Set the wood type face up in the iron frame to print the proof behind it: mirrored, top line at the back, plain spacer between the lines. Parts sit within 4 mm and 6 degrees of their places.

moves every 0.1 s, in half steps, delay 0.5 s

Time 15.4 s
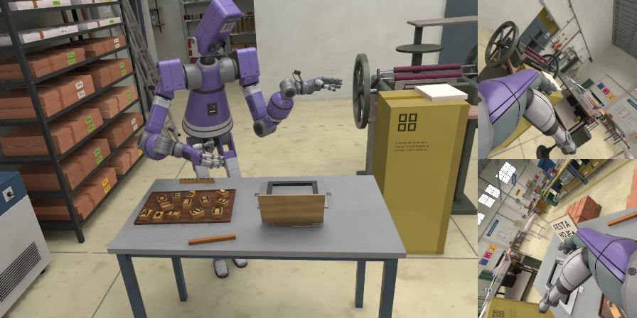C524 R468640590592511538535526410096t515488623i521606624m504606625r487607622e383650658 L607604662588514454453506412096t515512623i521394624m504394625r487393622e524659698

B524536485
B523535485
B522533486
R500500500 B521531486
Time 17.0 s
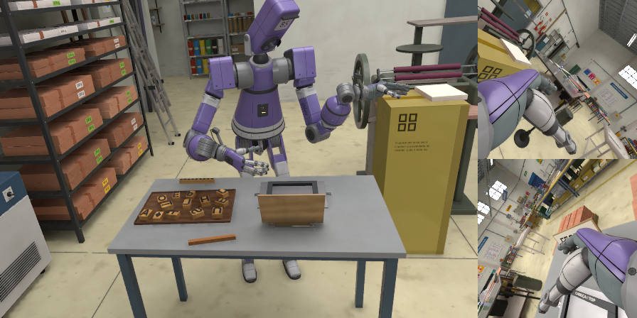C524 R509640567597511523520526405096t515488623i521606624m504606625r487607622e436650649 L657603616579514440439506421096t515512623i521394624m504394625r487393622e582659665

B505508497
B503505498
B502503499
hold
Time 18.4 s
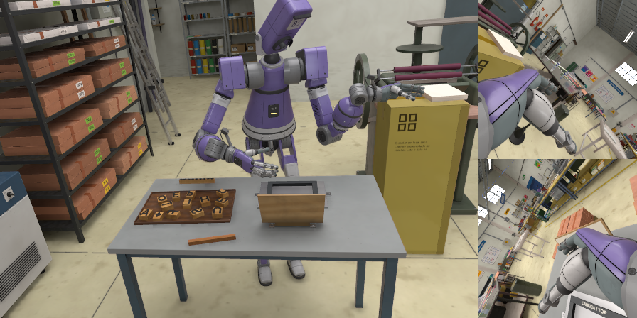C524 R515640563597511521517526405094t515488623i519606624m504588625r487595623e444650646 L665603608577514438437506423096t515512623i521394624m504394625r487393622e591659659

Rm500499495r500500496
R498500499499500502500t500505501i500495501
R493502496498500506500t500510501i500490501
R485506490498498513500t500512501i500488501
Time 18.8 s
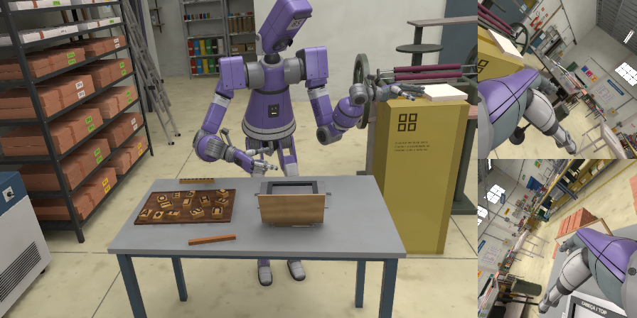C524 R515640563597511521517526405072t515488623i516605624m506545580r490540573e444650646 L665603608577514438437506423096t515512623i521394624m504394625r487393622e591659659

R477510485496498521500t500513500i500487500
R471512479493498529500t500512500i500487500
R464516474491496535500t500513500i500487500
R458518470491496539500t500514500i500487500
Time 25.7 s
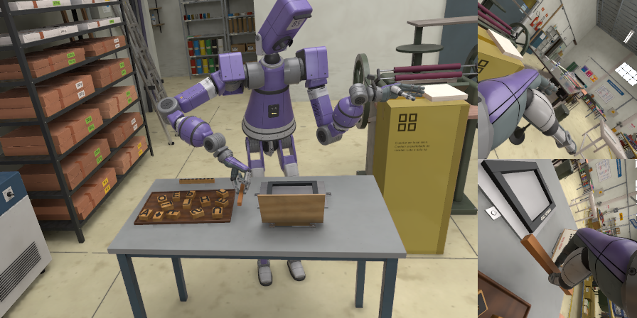C524 R489675571502586449600500502004t515532624i516557626m507545563r490543556e412608640 L665603608577514438437506423096t515512623i521394624m504394625r487393622e591659659

R550500530500450500500e527518465
R554500528500450500500
R554504528500450500500
R556504524500450500500
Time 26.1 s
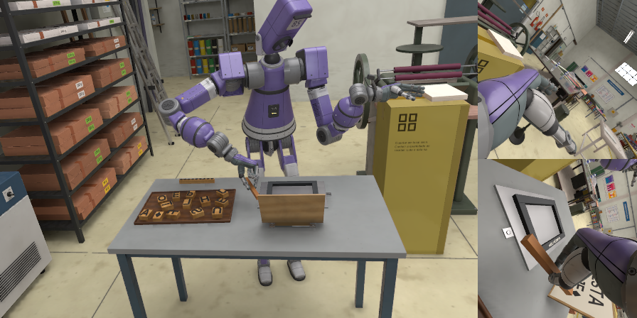C524 R498675579517586452594500534004t515532624i516557626m507545563r490543556e415611635 L665603608577514438437506423096t515512623i521394624m504394625r487393622e591659659

R557512523500452500500
R558516521500452500500
R559520519500452500500
R557526518501454503500e573520454
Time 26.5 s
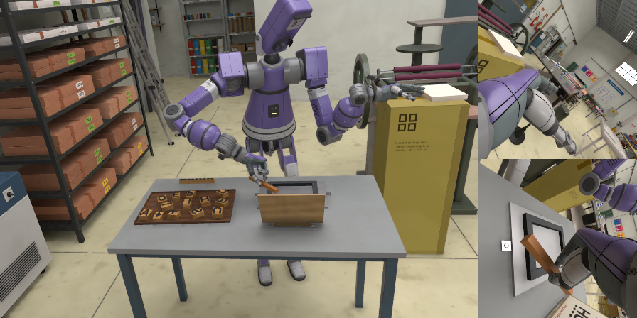C524 R510675585534586462575500566004t515532624i516557626m507545563r490543556e422616628 L665604608577514438437506423096t515512623i521394624m504394625r487393622e591659659

R554532516499458502500e574518460
R547534512500466500500e566518472
R535534509500474500500
R523528505500484500500
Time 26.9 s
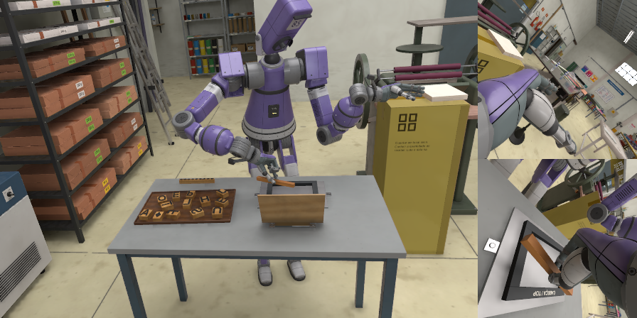C524 R524678591547586478543500590004t515532624i516557626m507545563r490543556e435622618 L665603608577514438437506423096t515512623i521394624m504394625r487393622e591659659

R512516503500492500500
hold
hold
R498500499
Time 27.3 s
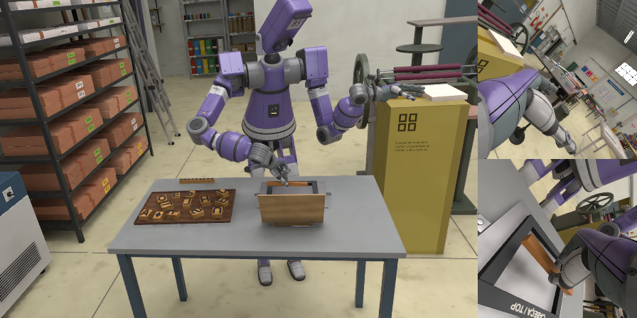C524 R534685595550586491519500598004t515532624i516557626m507545563r490543556e450626611 L665603608577514438437506423096t515512623i521394624m504394625r487393622e591658659

R498502499499500502500
R500506500499500504500
R501508498500502507500
R501510498500502507500
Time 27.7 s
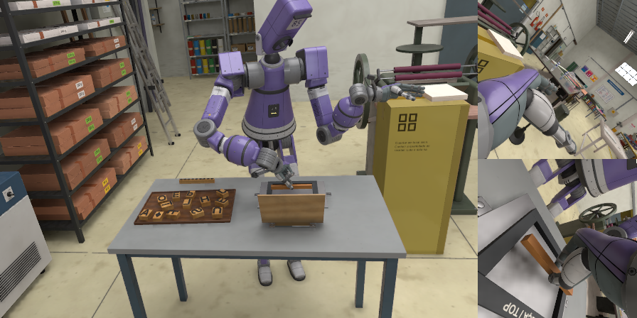C524 R536688595551586493513500599004t515532624i516557626m507545563r490543556e452627611 L665603608577514438437506423096t515512623i521394624m504394625r487393622e591658659

R501510498500500507500
R501508498500500507500
R504506498
R506504499
R504506501499500494500
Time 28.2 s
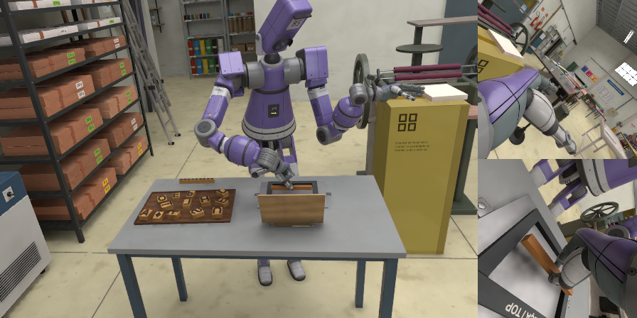C524 R536689595547588493514501599004t515532624i516557626m507545563r490543556e454627610 L665603608577514438437506423096t515512623i521394624m504394625r487393622e591658659

R500510500498500489500
R497512501499500490500
R497510501
R500510500
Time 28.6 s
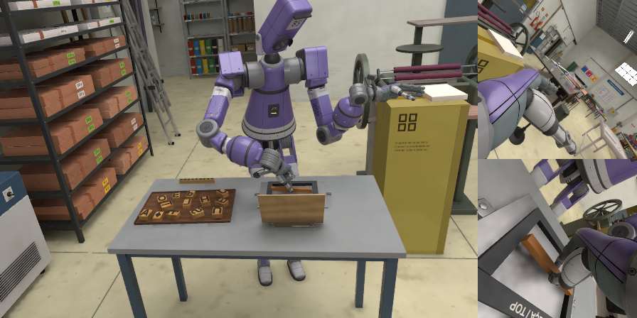C524 R537691595544590493514501599004t515532624i516557626m507545563r490543556e456628610 L665603608577514438437506423096t515512623i521394624m504394625r487393622e591658659

R500508500
hold
hold
hold
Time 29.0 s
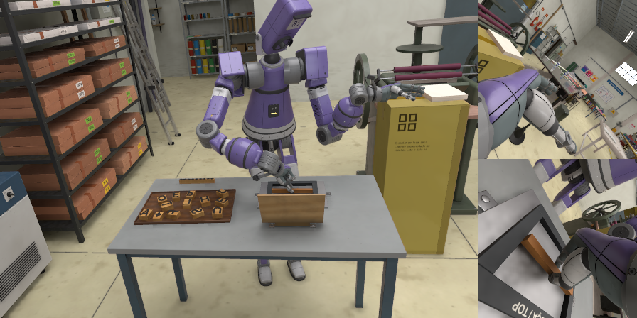C524 R537693595549587492514501599004t515532624i516557626m507545563r490543556e455629611 L665603608577514438437506423096t515512623i521394624m504394625r487393622e591658659

Rt501507498i501494498
Rt500499500i500499500
Ri500501500
Rt500499500i500501500
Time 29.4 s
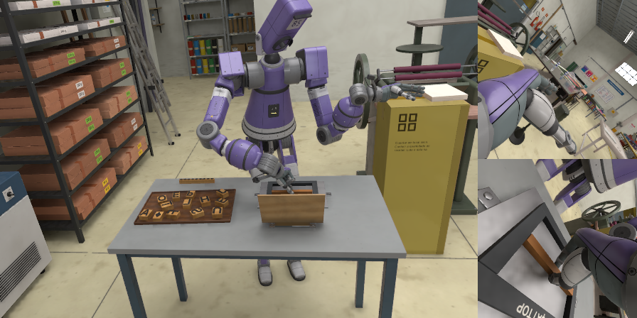C524 R537694595549587492514501599004t515532624i516557626m507545563r490543556e455630612 L665603608577514438437506423096t515512623i521394624m504394625r487393622e591658659

Rt500498500i500502500
Rt500497500i499503500
Rt500492500i499510500m500498503r500498504
Rt500494500i499510500m500498504r500497506
Rt500497500m500499507r500497507
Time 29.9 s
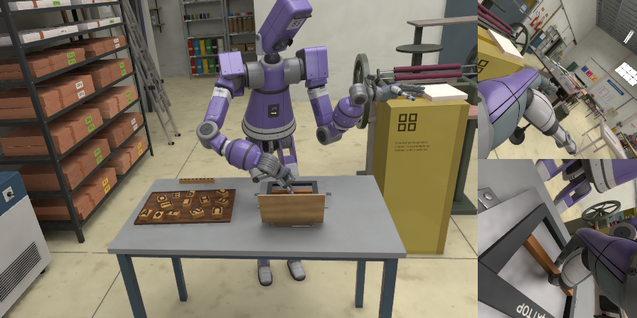C524 R537694595549587492514501599007t515530624i516559626m507545563r490543556e455630611 L665603608577514438437506423096t515512623i521394624m504394625r487393622e591658659

Rm500500506r500499506
Rm500500503r500500504
Rm500500502r500500503
R500492500m500500502
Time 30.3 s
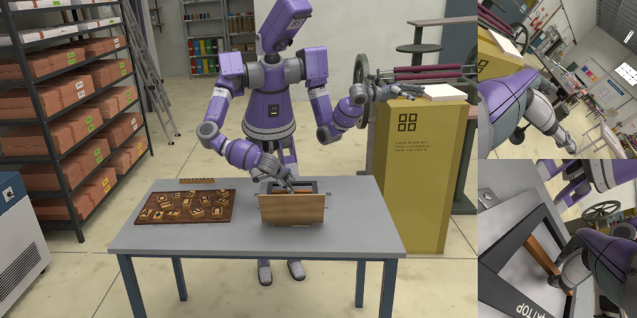C524 R537694595549587492514501599015t515525624i515565626m507544565r490542558e455630612 L665603608577514438437506423096t515512623i521394624m504394625r487393622e591658659

R500478500
R497460498503502499500m500500502
R491442496503506499500m499501502
R478438490500514500500e458470499
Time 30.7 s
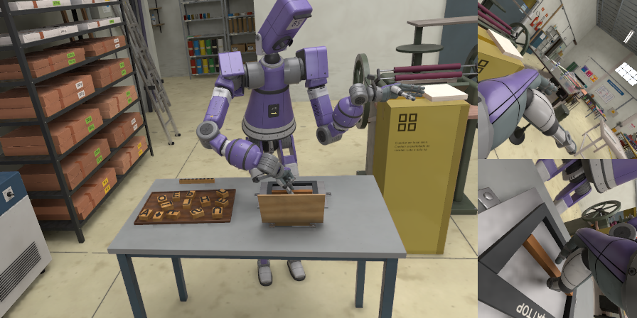C524 R537694595549587492514501599018t515523624i515570626m507543571r490540565e455630612 L665603608577514438437506423096t515512623i521394624m504394625r487393622e591658659

R463450483500524500500e444470509
R448464481500532500500t500496500i500504499e435476522
R437472476500540500500t500490500i500509499e427476536
R431482474501544498500t500488500i500512500e427476543
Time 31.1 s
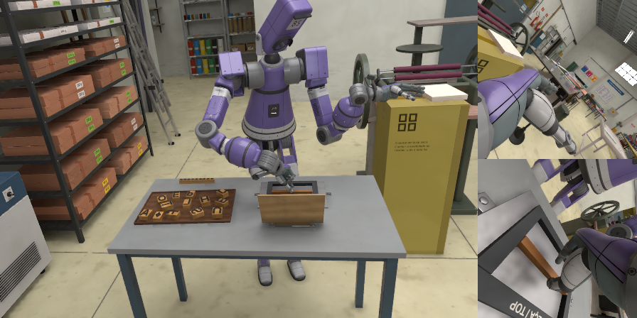C524 R536688594549587492515500599018t515523624i515570626m507543573r490540566e452627611 L665603608577514438437506423096t515512623i521394624m504394625r487393622e591659659

R425488472501548498500
R425494472500548500500
R427496474500548500500t500498500
R425498475500550500500
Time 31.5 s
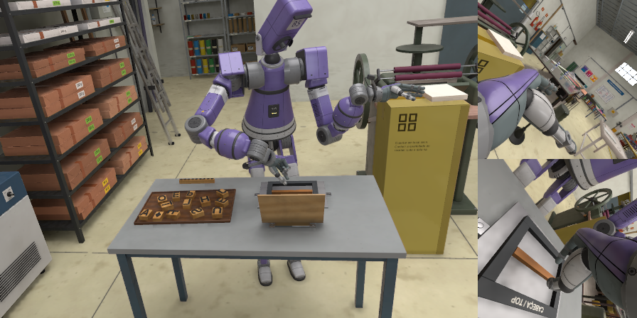C524 R527677590546587482534501594022t515522624i515572625m506544574r490540566e438621615 L665603608577514438437506423096t515512623i521394624m504394625r487393622e591659659

R424498477500550500500
R423500479500548500500
R428500479500546500500
R427500481500548500500
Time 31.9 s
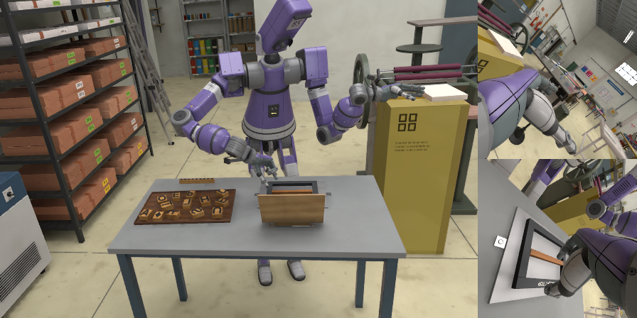C524 R511675584538587468565500576037t515511624i515583626m506544574r490540566e423616626 L665603608577514438437506423096t515512623i521394624m504394625r487393622e591659659

R425500480500550500500
R424500481500548500500
R425500482500548500500
R427500484500548500500
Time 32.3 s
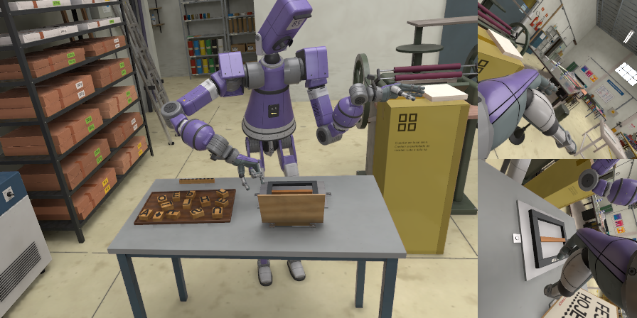C524 R492675578522587455590500544038t515510624i515583626m506544574r490540566e414609637 L665603608577514438437506423096t515512623i521394624m504394625r487393622e591659659

R428502486500548500500
R424502489499548502500
R424502489500548500500
R422500487500550500500
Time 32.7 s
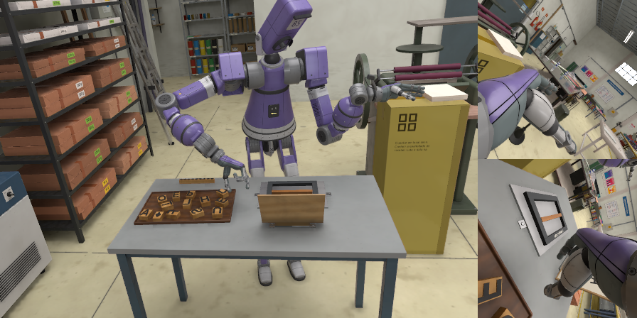C524 R475675574504587451600500508038t515510624i515583626m506544574r490540566e408601645 L665603608577514438437506423096t515512623i521394624m504394625r487393622e591659659

R424500489500550500500
R424500491500548500500
R420498491500550500500
R423498490500550500500
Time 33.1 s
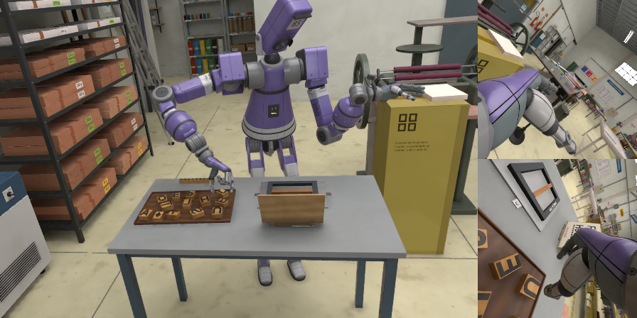C524 R458675571487587452596500473038t515510624i515583626m506544574r490540566e405595651 L665603608577514438437506423096t515512623i521394624m504394625r487393622e591659659

R422498492500550500500
R421500494499550502500
R422500495499550502500
R421502496500550500500
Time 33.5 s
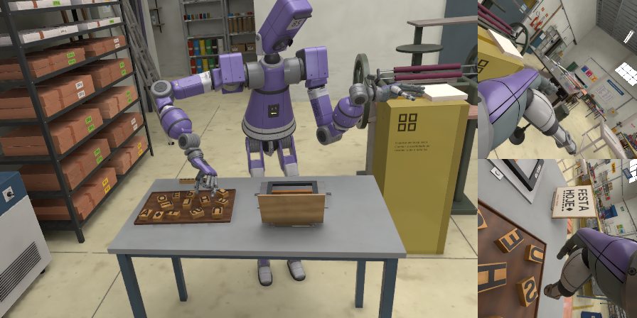C524 R441675569471587461580500440038t515510624i515583626m506544574r490540566e404591655 L665603608577514438437506423096t515512623i521394624m504394625r487393622e591659659

R420504498500548500500
R419508500500548500500
R420512502500548500500
R421518504500548500500
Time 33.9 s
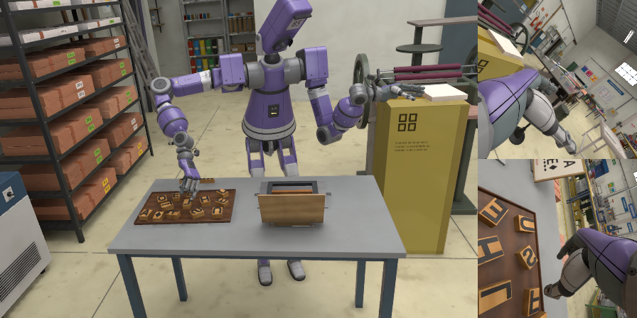C524 R426675569459587472557500418038t515510624i515583626m506544574r490540566e404589656 L665603608577514438437506423096t515512623i521394624m504394625r487393622e591659659

R420524502499548502500
R426528504499544502500
R435534505500538500500
R450534503500530500500e509526479
